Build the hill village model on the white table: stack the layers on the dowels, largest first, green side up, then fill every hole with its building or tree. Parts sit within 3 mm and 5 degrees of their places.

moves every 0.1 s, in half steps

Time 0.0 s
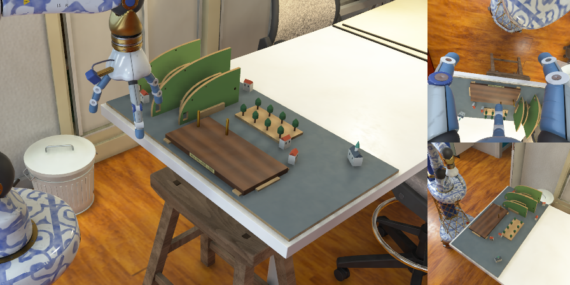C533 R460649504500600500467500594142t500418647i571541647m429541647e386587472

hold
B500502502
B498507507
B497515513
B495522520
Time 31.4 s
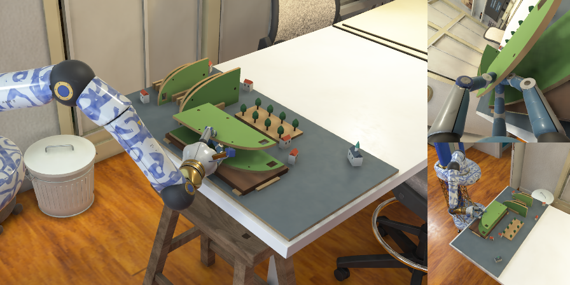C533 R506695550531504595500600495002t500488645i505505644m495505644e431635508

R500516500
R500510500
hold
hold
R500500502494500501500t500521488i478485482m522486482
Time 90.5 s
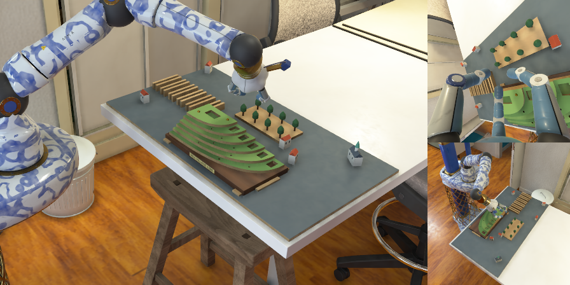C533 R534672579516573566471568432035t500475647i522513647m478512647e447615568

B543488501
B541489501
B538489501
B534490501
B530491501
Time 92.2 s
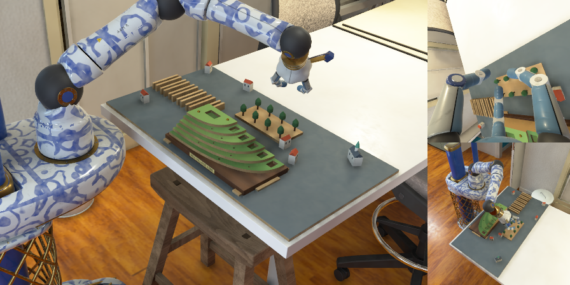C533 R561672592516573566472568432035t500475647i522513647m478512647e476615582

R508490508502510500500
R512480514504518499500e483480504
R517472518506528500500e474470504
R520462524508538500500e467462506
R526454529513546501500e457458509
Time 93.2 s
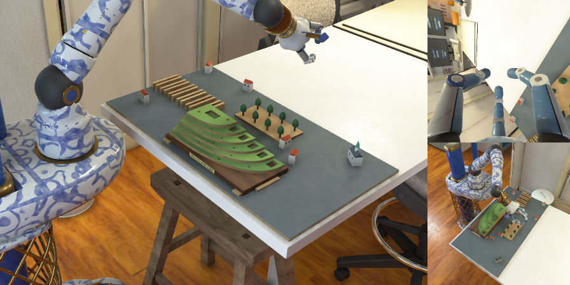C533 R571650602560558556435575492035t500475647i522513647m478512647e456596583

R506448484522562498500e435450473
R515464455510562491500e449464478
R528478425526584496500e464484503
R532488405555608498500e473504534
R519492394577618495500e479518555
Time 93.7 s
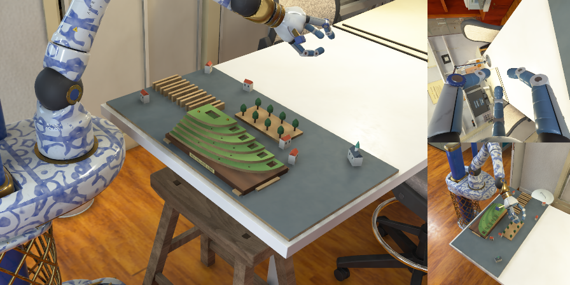C533 R576641587588545516455568558035t500475647i522513647m478512647e444589582

R496488387587620484500
R492494387570612476500
R508534403527586491500e542536527
R522578422493558520500e578532491
R512604435487538545500e586528466
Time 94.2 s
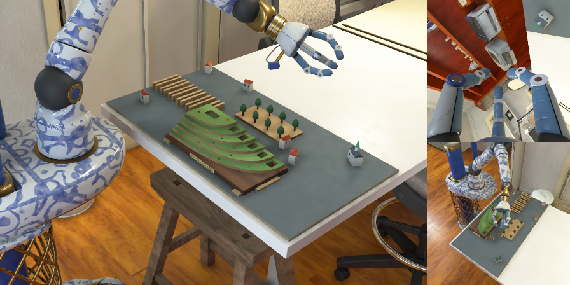C533 R577647559580542458527537589035t500475647i522513647m478512647e450596590

R492614451494528557500e581526455
R476612471506520563500e574524444
R466606488517510566500e567520438
R458590505525502566500e556518434
R455570520532494562500
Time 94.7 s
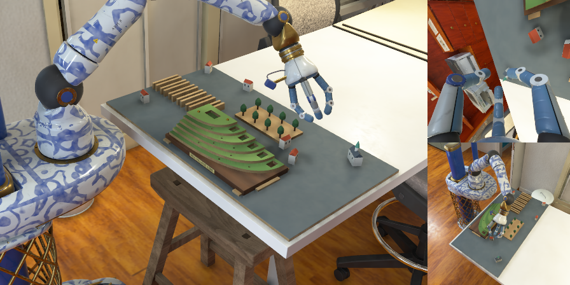C533 R569677553539579453516544588035t500475647i522513647m478512647e468602576

R458548529537488555500
R461528535539484548500
R466514536539482540500
R473500534536482530500
R480492528533484523500
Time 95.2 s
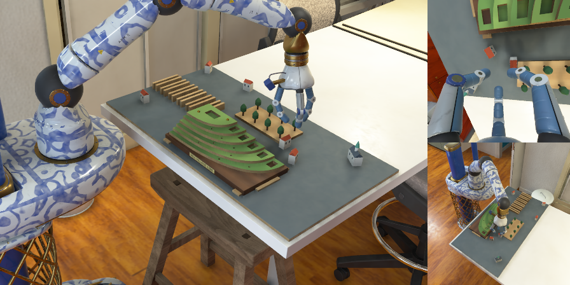C533 R559684563507599487490514599035t500475647i522513647m478512647e476605562

R485490520527488516500
R491492513519492510500e507504471
R495494505
R498498500502498501500
hold
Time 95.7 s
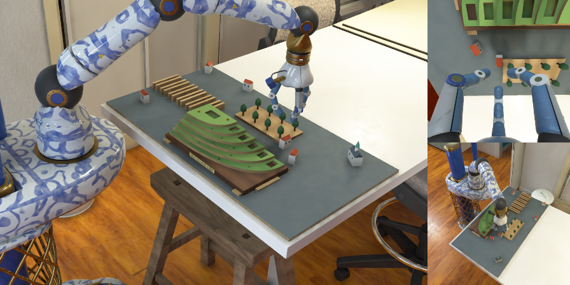C533 R556683567500600501483499599035t500475647i522513647m478512647e477606557

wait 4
R502500500
hold
hold
hold
R502494491500496500500t500496500i503502500m497502500
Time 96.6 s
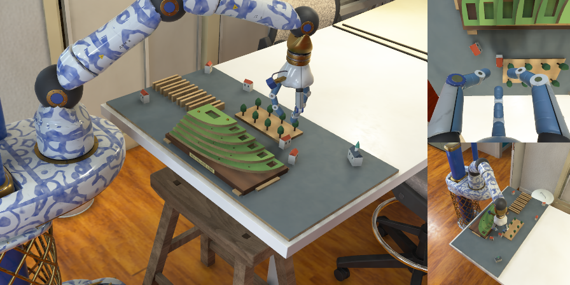C533 R556683567499600501483499599035t500475647i522513647m478512647e477606557

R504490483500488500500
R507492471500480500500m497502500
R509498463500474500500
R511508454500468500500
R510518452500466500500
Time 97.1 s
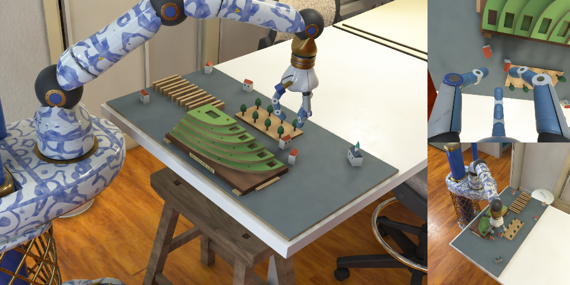C533 R558682559499600501464499593042t500471647i525515647m475514647e479608552

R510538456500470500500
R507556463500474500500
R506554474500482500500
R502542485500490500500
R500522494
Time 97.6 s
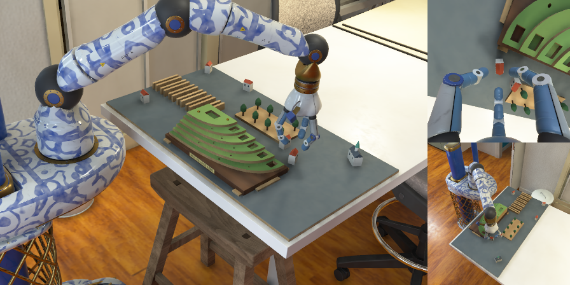C533 R560694550498600501446498584042t500471647i525515647m475515647e482612547

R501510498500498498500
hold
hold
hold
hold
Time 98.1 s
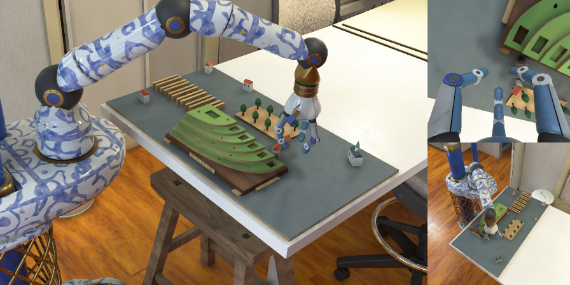C533 R560695550499600501445499583042t500471647i525515647m475515647e482612547

hold
R498496500
R491484496500504500500
R483472492500510500500
R474464486500518500500
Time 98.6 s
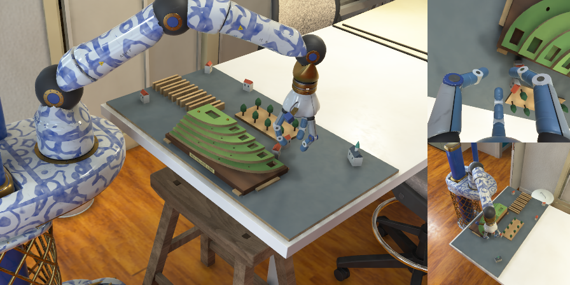C533 R558692549499600501448499585042t500471647i525515647m475515647e480609547

R465464482500526500500
R456472480500530502500
R451484477500532502500
R455494478500530502500
R460498481500526502500
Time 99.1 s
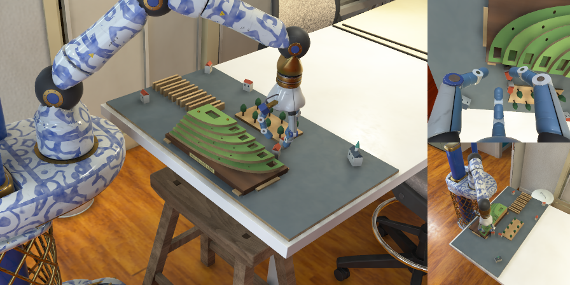C533 R547687544500600501472498596042t500471647i525515647m475515647e470598546

R472500487500520500500
R481502490500514500500
R488504495
R495502497499502502500
hold
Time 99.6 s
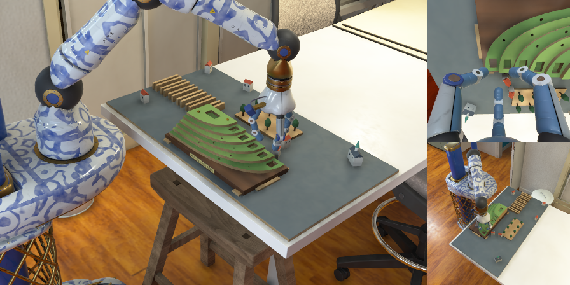C533 R542687542500600501483499598043t500471647i525515647m475515647e467595546

R500500500
hold
hold
hold
R504494507500494500500
R506490515500486500500
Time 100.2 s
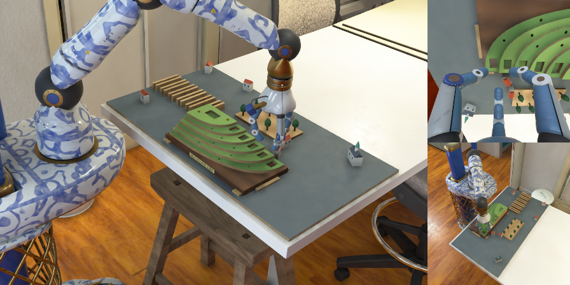C533 R543687542499600501481499598043t500471647i525515647m475515647e467596546

R510494522500478500500
R516498529502472500500
R517502533502466500500
R517506535500464500500
R517520533500464498500
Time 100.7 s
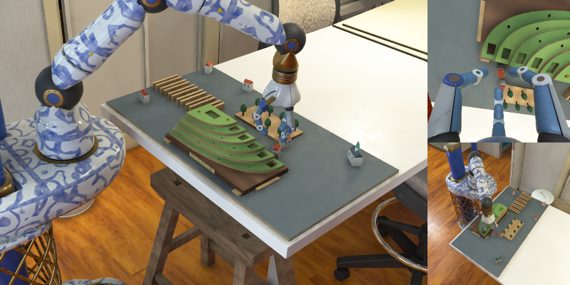C533 R546686550499600501456498590043t500471647i525515647m475515647e470598547

R516534531500468498500
R512538524500476500500
R506536517500484500500
R504522509
R501508504
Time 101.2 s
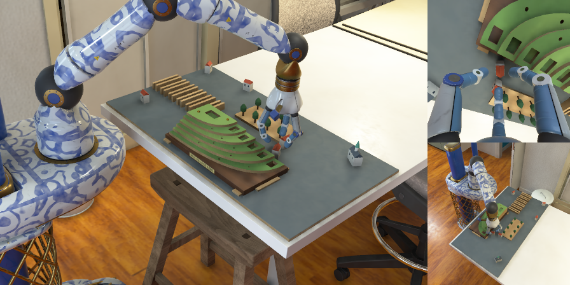C533 R549695556499600501439499579043t500471647i525515647m475515647e475603548

R500500500500498500500
hold
hold
hold
hold
R503496505500506500500
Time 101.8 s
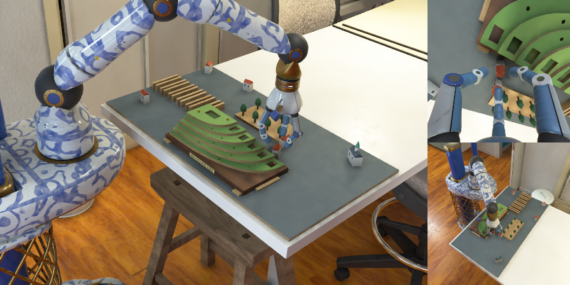C533 R549695556499600501438499579043t500471647i525515647m475515647e475603548

R507492511500514500500
R509492520500524498500
R513496526500530498500
R516500531500534500500
R518502530500536500500
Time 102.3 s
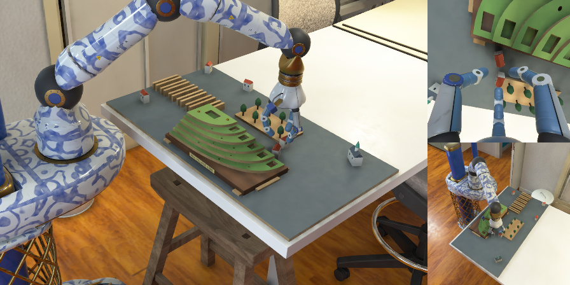C533 R552694561499600501457499591043t500471647i525515647m475515647e477605552

R518502530500534500500
R515502527500532498500
R511504520500524498500
R506504515500516500500
R504504507502508500500
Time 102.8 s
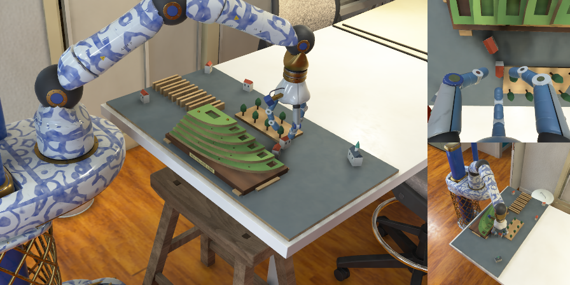C533 R556695567500600500481500598043t500471647i525515647m475515647e479609557

R503502503502504500500
R500500500
hold
hold
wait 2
R498514500498498500500t500505500i495497500m505497500
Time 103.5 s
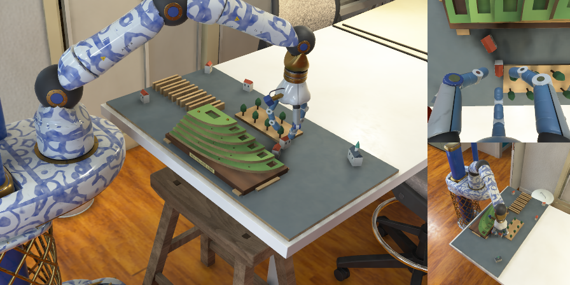C533 R556695568500600501483499599043t500471647i525515647m475515647e479609557

R498530500498496500500
R498534500500496500500t500505500i495497500m505497500
R500528500t500505500i495497500m505497500
R500516500t500505500i495497500m505497500
R500506500t500505500i495497500m505497500
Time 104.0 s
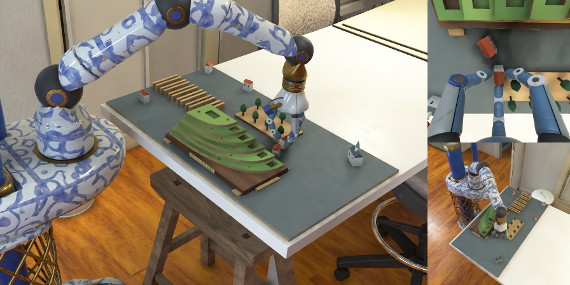C533 R556702568500600501481499598027t500478647i518511647m481511647e481611557

Rt500505500i495497500m505497500
Rt500505500i495497500m505497500
Rt500501500i499499500m505497500
R500500500i499499499m503498499
Rt500505498i493496497m505497497
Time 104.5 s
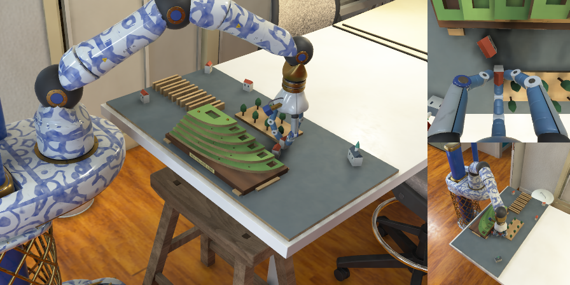C533 R556702568500600501481499598019t500481647i515509648m487507648e481611557

R500498500t500507497i491495496m505497497
R499482496t500506498i493495497m503499498
R498462492
R493444481499500504500i495494497
R489438466498500509500
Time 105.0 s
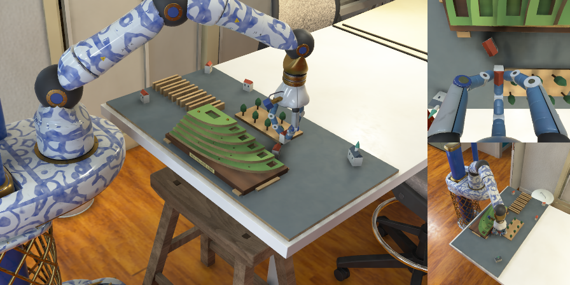C533 R555695566499600501481499598016t500483647i514509647m488507646e479608556

R483446442500500515500
R476462423499500521500i494493496m504498498
R473484412500502523500
R474504414499502521500
R478520429499500519500m503498499
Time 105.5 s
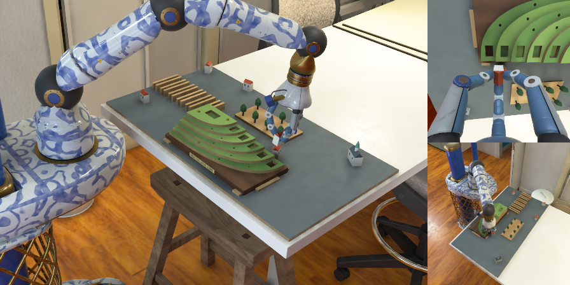C533 R549687547483599500482496598016t500482647i514509647m488507646e480609547

R483528449498500515500
R489530472
R495524489
R499516496
R500508500
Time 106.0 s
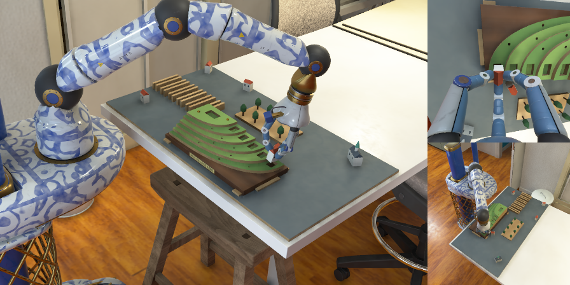C533 R546694539476597500482496598016t500482647i514509647m488506646e482612544

hold
Rt500506497i495493497m502499499
hold
R500500500
hold
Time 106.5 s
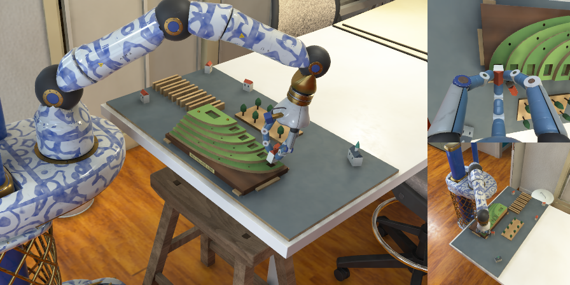C533 R546694539476597500482496598016t500482647i514508647m488506646e482612545

hold
R500502500500498498500
R498504500501496498500
R499506502501498498500
R498508500
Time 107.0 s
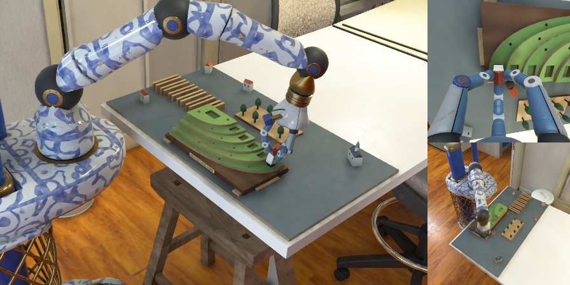C533 R546695539478597500481496598016t500482647i514508647m488506646e482612544

R500508500500500498500
R502506500
R504502501
R504502501500500498500
R500502500499500490500
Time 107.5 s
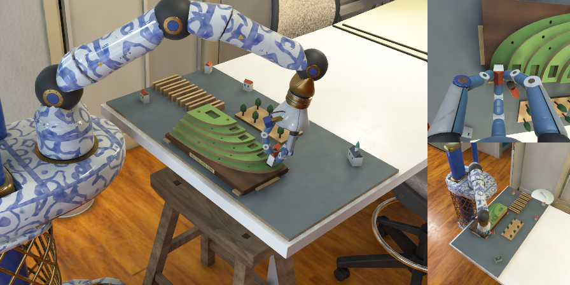C533 R546697539480598499481497598016t500482647i514508647m488507646e482612545

R494502501497500480500
R490502501496500474500
R490502501496500474500
R492502500498500484500
R496502499
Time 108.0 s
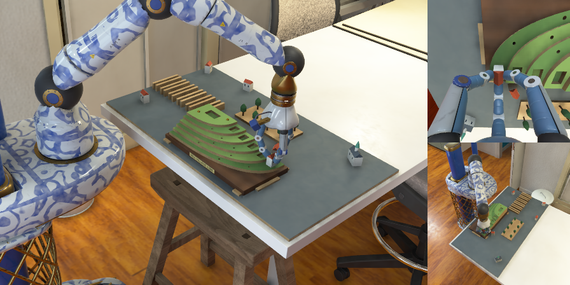C533 R545698540497600497481503598016t500482647i514508647m488506646e473601546

R500504500500500498500
R500504500
hold
hold
hold
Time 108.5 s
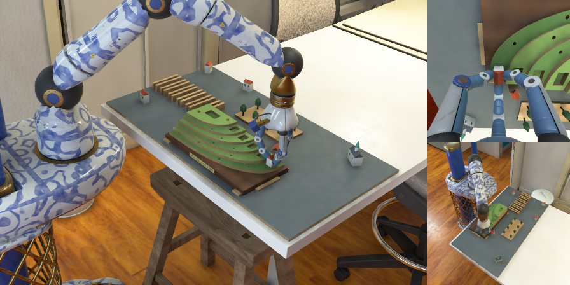C533 R545698540498600496481503598016t500482647i514508647m488506646e473601546

R500500500t500503499i497497498m501500500
R500502500t500499500i499500500m501500500
Ri501500500m499501500
Rt500498500i502501500m498501500
Rt500498500m497501500
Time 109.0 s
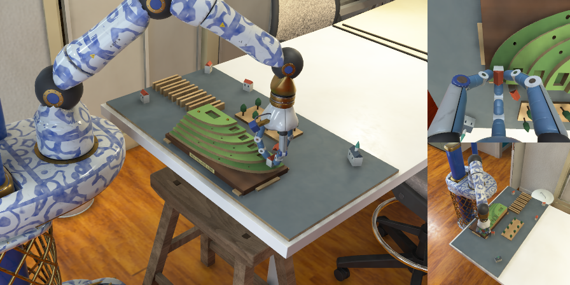C533 R545699540498600496481503598019t500480647i515509647m487507646e473601546

Rt500497500i503501500m497502500
R500492500t500492500i509505500m491505500
R500482500500498500500t500491499i514507499m489507500
R502472508502494500500i510505499
R504466516502486500500t500497500i504502500
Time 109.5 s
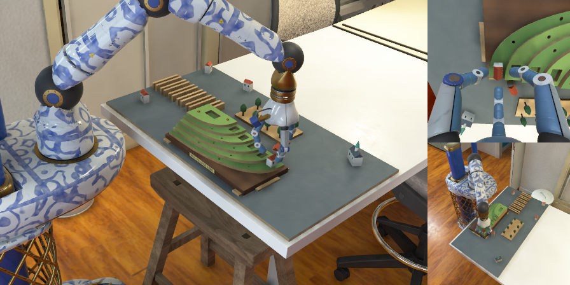C533 R545694541498600497478503597042t500471646i527515646m476514646e472600546

R505466528502476500500
R507472535502470500500
R508484541504468499500
R509496543504466501500
R508510539504466499500
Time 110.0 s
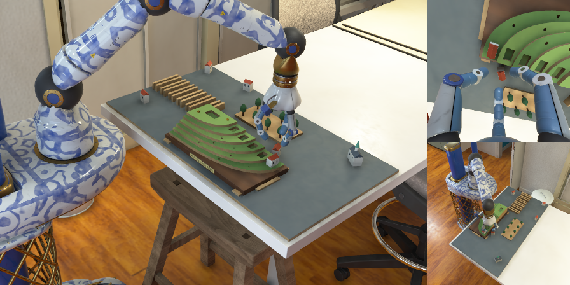C533 R547690551499600499451500587043t500470647i526515647m475515646e471599547

R506520533504470499500
R504524526504478499500
R504522517502486500500
R502514510
R501506504500498500500
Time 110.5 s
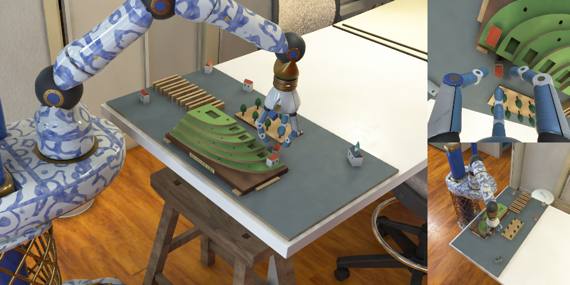C533 R548695556500600501439499579043t500470647i526515647m475515646e474602548

hold
hold
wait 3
R501504504500504500500t500505500i496498500m504498500
R503510505499510502500t500504499i495497499m504498499
R503518505497514505500t500502500i498499500m501499500
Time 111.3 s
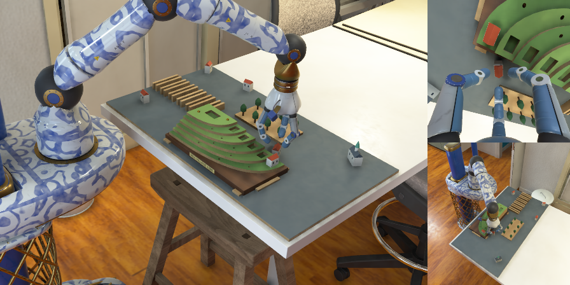C533 R549696556498600500442499582036t500474646i523513647m477513646e475603548

R505524505497514505500t500502499i498499499m502499499
R502526501499508504500t500505499i495497498m505497499
R500526500t500501500i498499500m501500500
R500518500t500503499i495497499m504498499
R500506500t500498501i502501501m498501501
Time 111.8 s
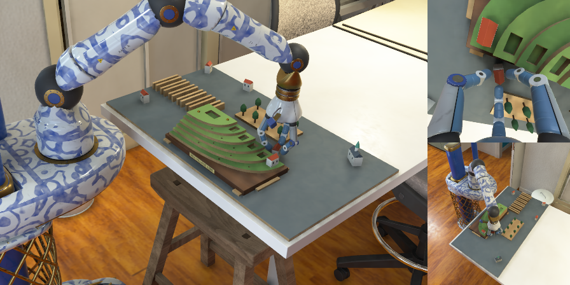C533 R549702557496600500446498584029t500477646i519511646m480512645e478607550

hold
hold
Rt500505500i497498500m503498500
Rt500505500m504498500
Rt500505500i496498500
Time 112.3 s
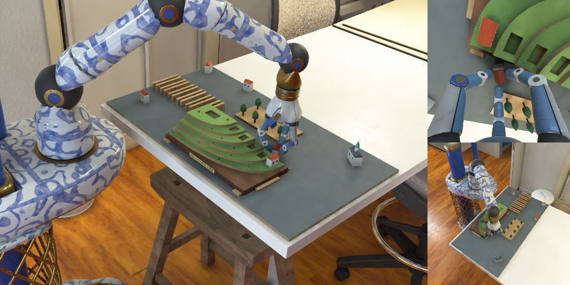C533 R549702557496600500446498584026t500480647i518510646m481511646e478607550

Rt500505500i496498500m503498500
Rt500505500m503498500
Rt500505500i496498500m503498500
Rt500500499i501500500m504498500
Rt500499499m504498500
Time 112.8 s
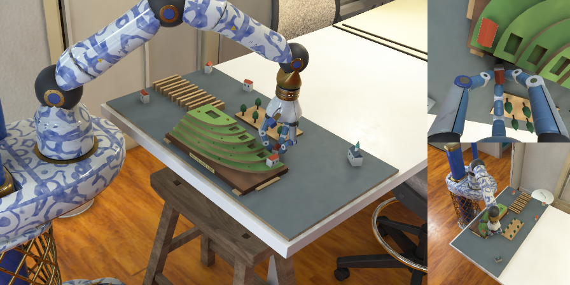C533 R549702557496600500446498584019t500483647i517510647m486508646e478607550

Rm504498500
Rm504498500
Rm504498500
Rm504498500
Rm504497500
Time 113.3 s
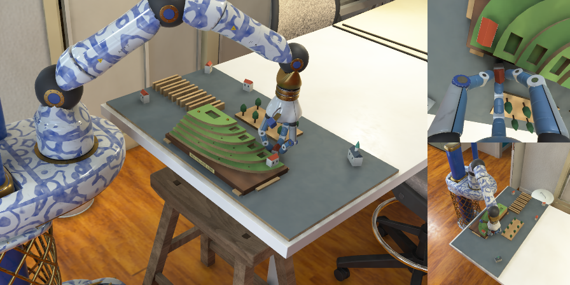C533 R549702557496600500446498584017t500482646i518510647m491506647e478607550

Rm504497500
Rm505497500
Rt500501500i498499499m502499499
Rt500503499i495497498m503498497
hold
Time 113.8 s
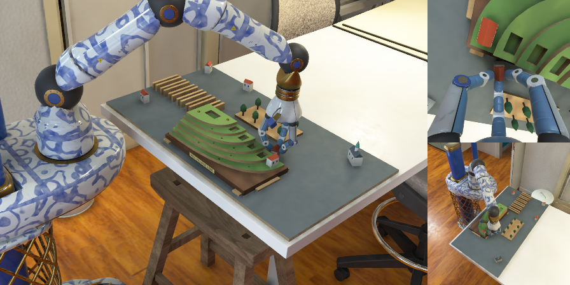C533 R549702557496600500446498584012t500483646i516510646m495503646e478607550

R500488500500502500500t500503499m503499498
R498470499500504500500t500503499m502499499
R494454493499510504500
R488446485498518509500
R486454479497524513500
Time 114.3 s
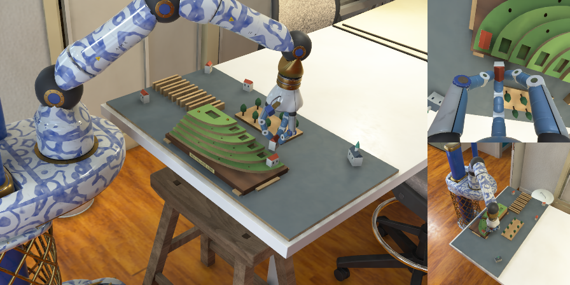C533 R547692555492600499455497589011t500483646i516510646m495503645e476604549

R481472476496528516500t500504499i496497499m503499499
R481488474494532518500t500504498i496497498
R481496474494532518500i496496498m503498498
R483500473496528516500
R484500479497524513500
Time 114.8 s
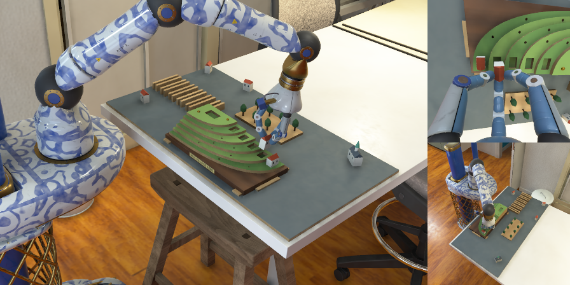C533 R542690548478597500481496598011t500483646i516509646m495502645e478606548

R488506485496518509500
R494512491497510505500
R497514497499504502500
R500510498500502502500
Ri495497498m502499500
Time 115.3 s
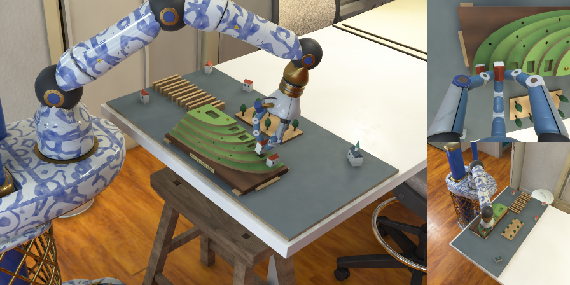C533 R541692546474596500489497599011t500483646i516509646m495502645e479608548

hold
hold
hold
hold
hold
R502500501503496497500
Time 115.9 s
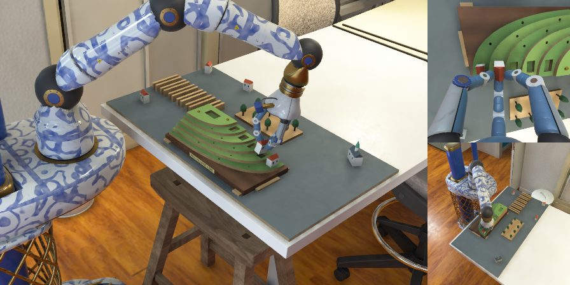C533 R541692546474597500489496599011t500484646i515510646m495503646e479608547

R503500503507494494500
R503498503507494494500i496495498m503498498
R503498503505494497500
hold
R502500501502498500500
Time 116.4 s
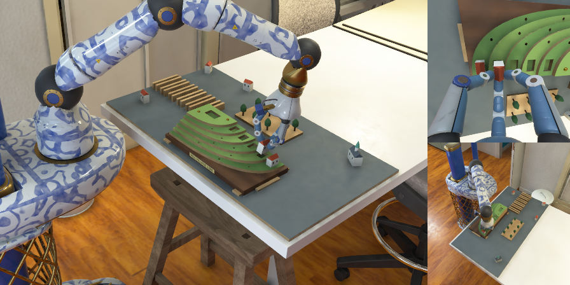C533 R542692547477597504483492598011t500483646i516509646m495502646e478607546

hold
R500500500502500500500m502499499
hold
hold
hold
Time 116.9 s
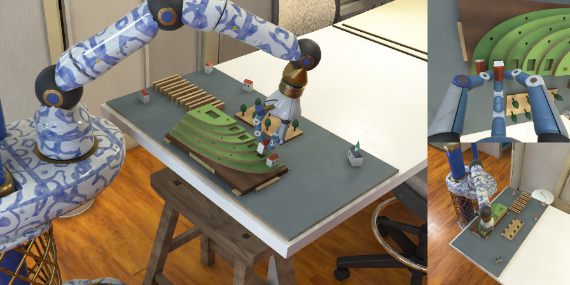C533 R542692547477597505483491598011t500483646i516509646m495502646e479607546

R500502500498502500500
R500504500499504502500
R500508500
R500510500
R500508500
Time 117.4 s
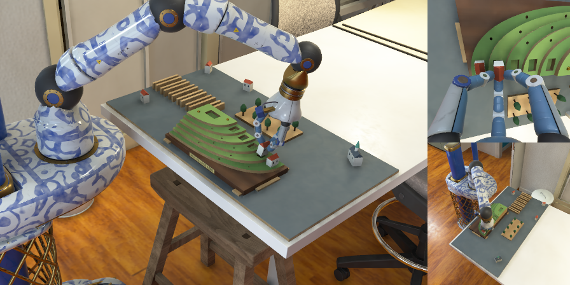C533 R542694547476597505485492599011t500483646i516509646m495502646e479608546

R500506500
R502504500
R504502499500502498500
R500500500497502488500
R494500501497500478500
